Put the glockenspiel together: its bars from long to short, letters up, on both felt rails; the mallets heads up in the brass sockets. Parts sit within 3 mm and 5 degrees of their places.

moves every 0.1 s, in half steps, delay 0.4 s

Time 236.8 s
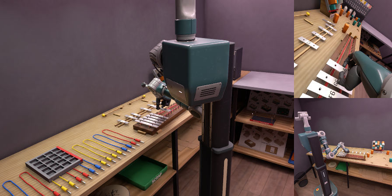C520 R514648601489599507562501579009t518530607i518562609m506545563r490543556l478542551e562612518

hold
hold
hold
hold
R499500497
hold
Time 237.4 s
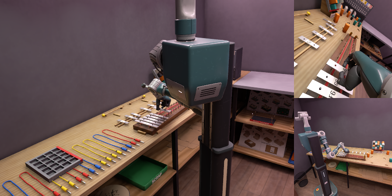C520 R514648601489599507561501579009t518530607i518562609m506545563r490543556l478542551e564611519

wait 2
R497504497e504494508
R495512496501498498500e509490512
R495520496501496498500e510488512
R495524496500496500500e509490510
R497524497e509492510
R499522497e507492511
R499514497e508490513
R499508497e508488513
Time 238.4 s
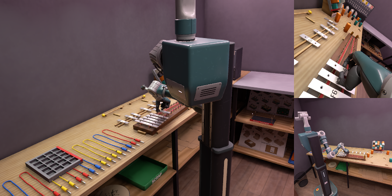C520 R513652601489599507560501580009t518530607i518562609m506545563r490543556l478542551e566609521

hold
hold
hold
hold
hold
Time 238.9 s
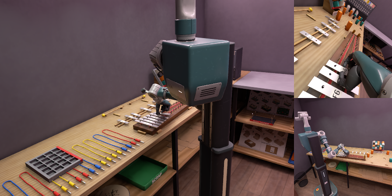C520 R513656601489599507559501581009t518530607i518562609m506545563r490543556l478542551e569606523

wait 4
Rt500504498i501496498e503494510
Rt500499500i500499500
Ri500501500e506492513
Rt500498500i500502500
R501498498t500497500i500503500
Rt499498500i499504500m500499505r500499502l500499501
Rt499500499i499502499m500498507r500498506l501498505
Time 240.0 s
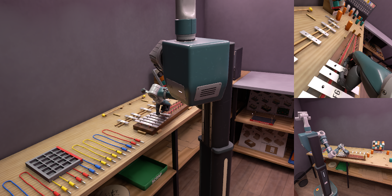C520 R513656601489599507559501580010t518529607i518562609m506545563r490543556l478542551e570605524

Ri500501499m500499507r500499505l500498504
R499494497t499497499i499504499m500500506r500499503l501498504
R499488497r500500502l501499504
R492476499i500503500r500500502
R485468499499498497500i500501500m500501501r500500502l500500503
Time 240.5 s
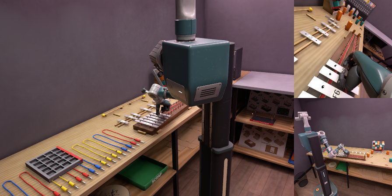C520 R513656601489599507559501581013t517527607i517566608m506543570r490541560l478540555e570605524

R463466502r500500502
R437476505498496495500m500500501r500500502
R411486506498494495500r500500502
R394492506496492492500e421516567
R385494506496490492500e411512570
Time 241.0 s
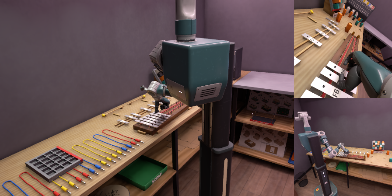C520 R510650601490599506559501581019t517524606i517570608m506544574r490541564l479539559e568605528

R383496507496490492500e402510565
R385500507496490492500e397508556
R385500507496492492500e393504551
R383502507496492494500e391498544
R383504507496490494500e389492537
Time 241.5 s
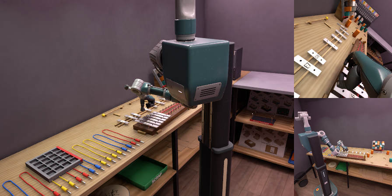C520 R484648603496600503553500585018t517524606i517570608m506543574r490541566l479539560e548609544

R385506506496490492500e387488530
R385508506496492492500e385484525
R392508506498492495500e388480517
R401510505498492495500e397476508
R418510503497492497500
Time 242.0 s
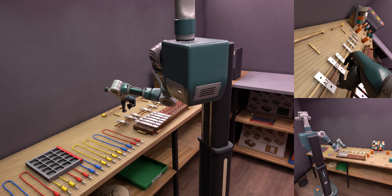C520 R454649606503600499546500589018t517524606i517570608m506543574r490541566l479539560e520608554

R435512502497494497500
R457512502
R476510502500498500500
R492508499
R499502497
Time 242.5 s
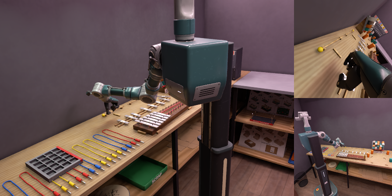C520 R430652608509600496540500592018t517524606i517570608m506543574r490541566l479539560e495603556

R503500499
hold
hold
hold
hold
R505498498
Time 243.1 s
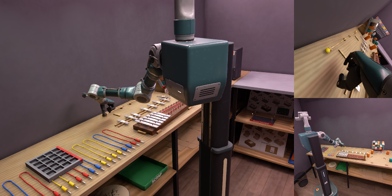C520 R426654608509600496539500592018t517524606i517570608m506543574r490541566l479539560e491602556

hold
R504498499
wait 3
B496497499
B489493497
B481487495
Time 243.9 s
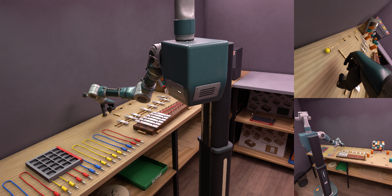C520 R426654608509600496539500592018t517524606i517570608m506543574r490541566l479539560e491602556

B473481492
B465475490
B458471488
B453468487
B448465486
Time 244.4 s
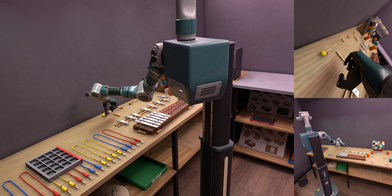C520 R433654616509600496541500591018t517524606i517570608m506543574r490541566l479539560e497602563

B445463485
B442461484
B441460483
B440460483
B441460484
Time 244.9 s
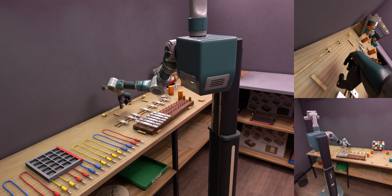C520 R457654647509600496545500589018t517524606i517570608m506543574r490541566l479539560e519602591

B443462484
B447464485
B451467486
B456470488
B462474490
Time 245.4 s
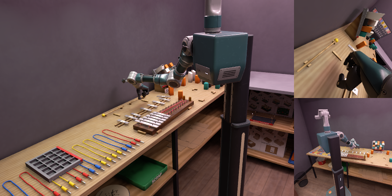C520 R489654683508600495550500586018t517524606i517570608m506543574r490541566l479539560e547602623

B469478492
B476483494
B484489495
B493495498
hold
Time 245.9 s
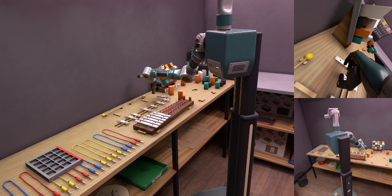C520 R513654707508600495554500584018t517524606i517570608m506543574r490541566l479539560e568602645

hold
hold
hold
hold
hold
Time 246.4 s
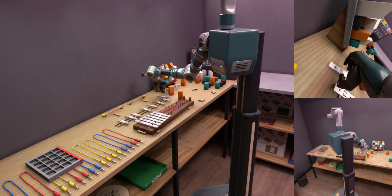C520 R517654711508600495554500584018t517524606i517570608m506543574r490541566l479539560e573602649

hold
hold
R504504499
R506510500
R509518503
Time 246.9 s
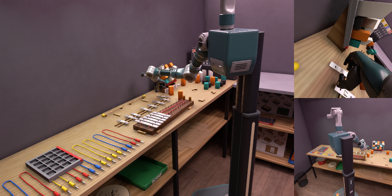C520 R517654712508600495555500584018t517524606i517570608m506543574r490541566l479539560e572602649

R511522504
R509520503500502500500
R508514503
hold
hold
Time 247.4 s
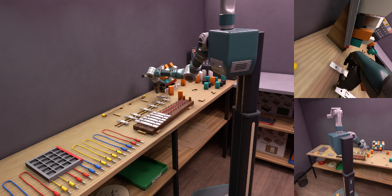C520 R519657713508600495555500584018t517524606i517570608m506543574r490541566l479539560e573602648

hold
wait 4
R505504498
R510510497
R514518497500502500500
R516520497
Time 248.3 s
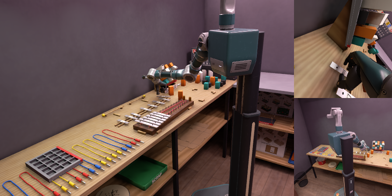C520 R519659713508600495555500583018t517524606i517570608m506543574r490541566l479539560e572603648

R512520496
R507518498
R503512499
R501506498
hold
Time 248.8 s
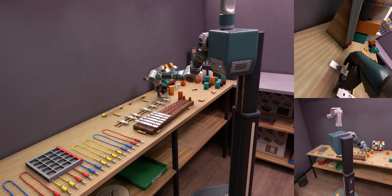C520 R522664713508600494556500583018t517524606i517570608m506543574r490541566l479539560e573604647

R503500497
hold
R503498499
hold
hold
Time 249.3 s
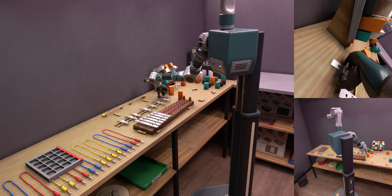C520 R522666713508600494556500583018t517524606i517570608m506543574r490541566l479539560e573604647

hold
R503498499t501505500i501495500
R504498499
Ri500495500
R503498499i500495500
Rt500501500i500495500
Rt500502500i501495500
Rt499500500i500499499
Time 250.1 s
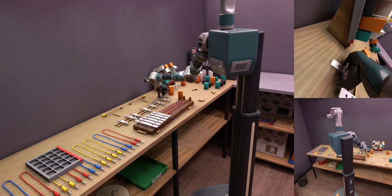C520 R522666713508600494556500583012t518528606i518566608m506543574r490541566l479539560e573604647

R501488496t500502499i501497498m500500498r500500499l500501498
R499476496t500505498i501495497m500500497r500500497l501500497
R500464494t500503498i500496498m500500497l501500497
R498458487500496500500t501506498i501494498m500500497r500500497l501501497
R493460466497486501500t500506497i501493497m500500497r500500497l500500498
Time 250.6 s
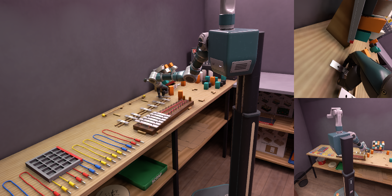C520 R522666713508600494556500583009t517529606i518562608m506543574r490541566l479539560e573604647

R489470443497474501500t500507497i501492497m500500497l500500498
R485476424499466502500i501491496m500500497r500500497l500500498
R482480415499462502500e546514491
R481482410497460501500m500500497r499501497l500501498
R481486410497460501500
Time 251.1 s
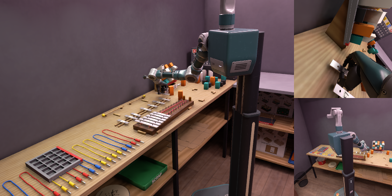C520 R521657709508600494550501586009t518530607i518562608m506543569r490541561l479539555e579606647

R481486410497460501500
R479486410497460501500m500501498r500501499l500501499
R479488410497460501500e522500497
R479488412497460501500
R479488412497460501500
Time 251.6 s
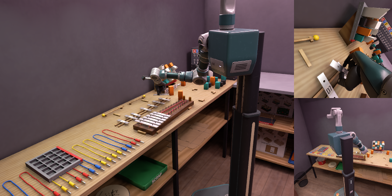C520 R516653686508600496518502598008t518530607i518562608m506543565r490541557l478540552e590609643

R481488410497460503500
R481490410497460503500
R479490410497460501500e501498503
R479490410497460501500e496496505
R479488410497460501500e492498504
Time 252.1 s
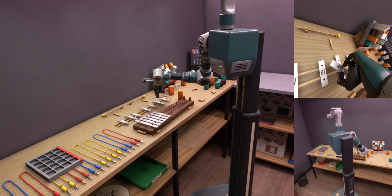C520 R510650663509600498481503598009t518530607i518562608m506544563r490542557l478541551e595610642

R479490410497460501500e489500502
R479490410497460501500e485500501
R481490410497460501500e483500500
R479490410497460503500e479502499
R479492410497460503500e475504498
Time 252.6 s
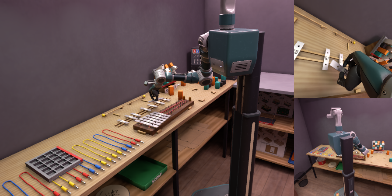C520 R504648640508600500447505585009t518530607i518562608m506544563r490542557l478541551e593610642

R480492408497460501500e472504496
R481492410497460501500
R481490410497458501500
R481490410497458501500t500508496i501492497m500501499r500501499l500501499
R480492408497460503500
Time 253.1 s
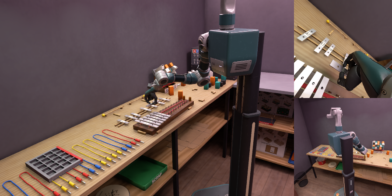C520 R499646617507600501421505561009t518530607i518562608m506544563r490542557l478541551e587611641

R480494408497460503500
R481492410497460501500
R481490410497460501500
R481492410496460501500
R481494410497460501500
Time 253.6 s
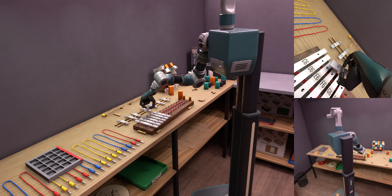C520 R493644593505600501404505528009t518530607i518562609m506545562r490543556l478542551e577613637

R481492410497460503500
R482492408497460503500
R482494408497460503500
R481494410497460501500
R483494411497460501500
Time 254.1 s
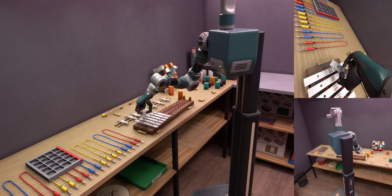C520 R487643570504600502400504492009t518530607i518562609m506545562r490543556l478542550e564614629

R483492411497460501500
R481494410497460503500
R481494410497460503500
R481496410497460501500
R481496410497460501500
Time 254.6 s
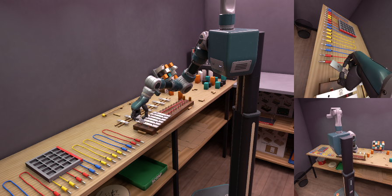C520 R482641547503600501410503456009t518530607i518562609m506545562r490543556l478542550e552614618

R483496411497460503500
R485498418497464503500
R488500428497468501500
R491502443497474501500
R492502457497480501500
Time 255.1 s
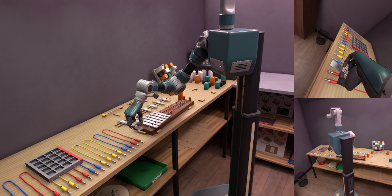C520 R476641524501600500432501427009t518530607i518562609m506545562r490543556l478542550e539610604

R494504468497488501500
R497504478499492502500
R500502487
R502500494500498500500
hold
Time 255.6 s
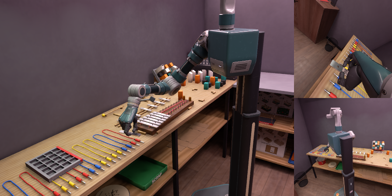C520 R472641508501600499452499412009t518530607i518562609m506545562r490543556l478542550e532606594

hold
hold
B496496498
B489490496
B481481492
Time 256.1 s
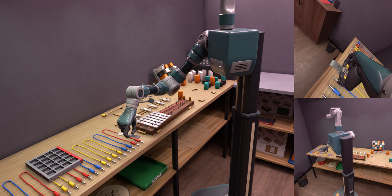C520 R472642506500600499454499411009t518530607i518562609m506545562r490543556l478542550e531606593

R506496506 B473474489
B466467486
B459462485
B455457483
B452455481
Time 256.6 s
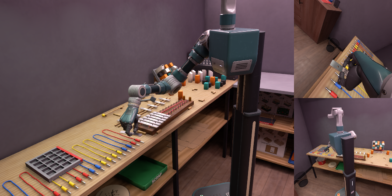C520 R476642517500600499452499412009t518530607i518562609m506545562r490543556l478542550e538606603

B450453480
B449452480
B449452481
B451454481
B455458482
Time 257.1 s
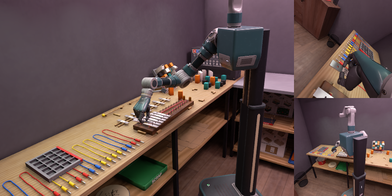C520 R493642553500600499447499415009t518530607i518562609m506545562r490543556l478542550e559606634

B460462484
B465467486
B471473489
B479480491
B487487495
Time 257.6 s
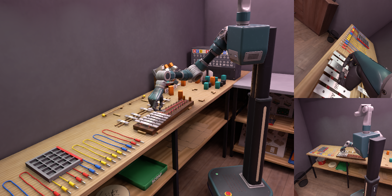C520 R513642588500600498441499419009t518530607i518562609m506545562r490543556l478542550e584606664

hold
hold
hold
hold
hold
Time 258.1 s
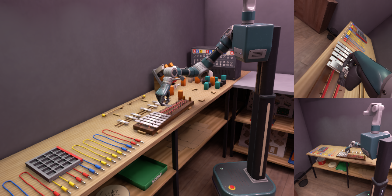C520 R522642602500600498439499421009t518530607i518562609m506545562r490543556l478542550e595606676

hold
hold
hold
hold
hold
